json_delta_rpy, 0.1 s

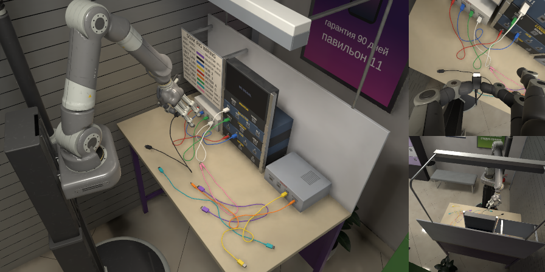R 467 233 286, 23 5 -97, 64 -76 11, 12, tips 0 -19 158, 30 94 176, 0 16 161, -30 95 177. Camera 146 -994 1338, 25 68 -69, 94 -35 0

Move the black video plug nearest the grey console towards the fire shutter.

{"arm": {"position": {"x": -4.4, "y": 11.6, "z": 0.7}, "rotation": {"roll": 0.2, "pitch": 0.1, "yaw": 3.8}, "grip": 0.00}}
